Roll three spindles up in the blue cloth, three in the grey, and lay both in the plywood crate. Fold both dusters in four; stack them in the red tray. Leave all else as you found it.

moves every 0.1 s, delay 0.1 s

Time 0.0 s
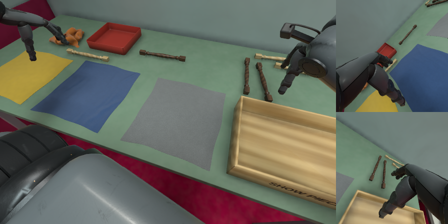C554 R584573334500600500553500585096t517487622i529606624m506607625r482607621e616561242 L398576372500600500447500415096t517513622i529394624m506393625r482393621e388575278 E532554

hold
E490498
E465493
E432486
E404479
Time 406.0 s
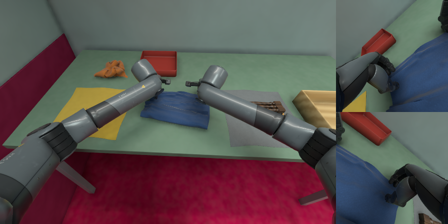C549 R540629389500600502514498599031t517523623i526570624m506571624r486568621e593582292 L486629395500600502486501401032t517477624i526428625m506428625r485429621e427587299 E500549

R501505501t501507499i500497500m500498500r500498500 Li500501500
Rt501503500
Rt500500501i500500501r500498500
Rt500499501m500499501r500498500 Lm500500499
Rt500498500m500499500r500498500 Lt500502499
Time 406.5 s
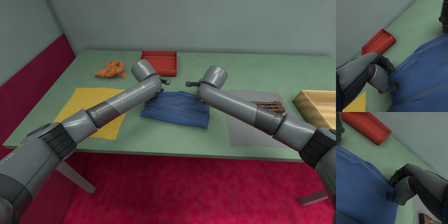C549 R540629389500600502514498599021t517530622i525567624m506569624r486565621e593582291 L486629395500600502486502401032t517477624i526429625m506428625r485429621e426587298 E500549

Rt500498500m500498500r500498500
Rt500498501r500498500
Rt500498501 Lt500502500m500499500
Lt500497500i500502500m500500501r500505500
Lt501493499i500504499m500501500
Lt501491499i500505499m500502500
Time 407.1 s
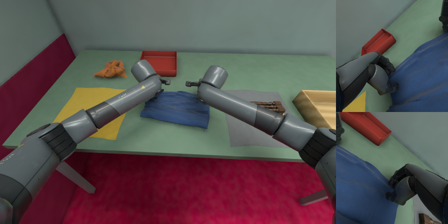C549 R540629389500600502514498599021t517529623i525567624m506567624r486562621e593582291 L486630395500600502486502401031t517477623i526430624m506428624r485431621e426587298 E500549

Lr500502500
Lt500498500i500501500r500502500
Lt500501501m500501501r500502500
Rt500500501i500499500 Lt500499500i500501500m500502500r500502500
Rt500504500i500497500m500498500 L500505500t500496500i500503500m500503500
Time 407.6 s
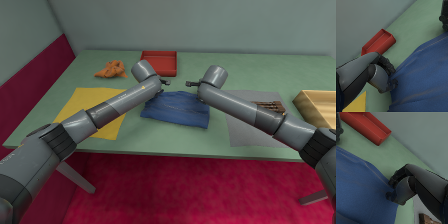C549 R540629389500600502514498599021t517529623i525567624m506567624r486562621e593582291 L486630395500600502486502401021t518470622i525434624m506431624r486436621e426587298 E500549

Rt500507498i500495499m500497499r500499500 L500505500498500500500t500496499i500504500r500502500
R501505500t500507498i500495499m500497499r500498500 Lt500496499m500502500
R501504500t501506498i500496499m500497499 L499505500t500497499i500503499m500502500r500502500
R500504499m500498500 Lt500497500i500502500r500502500
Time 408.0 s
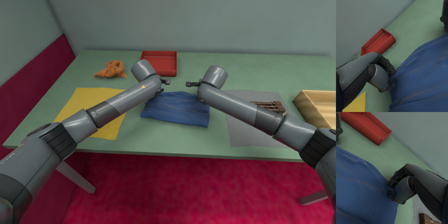C549 R540630388500600502514498599011t517535621i525561623m506564623r486561621e593582291 L486630395500600501486501401013t518466621i525438623m506434623r486438621e427587298 E500549

Rt500502500r500499500 L499505498m500501500
R500504498 Li500501500
Rr500499500 L499505498t500498500i500502500m500502501r500502500
Rt500501500i500499500m500499500r500499500 L499505498
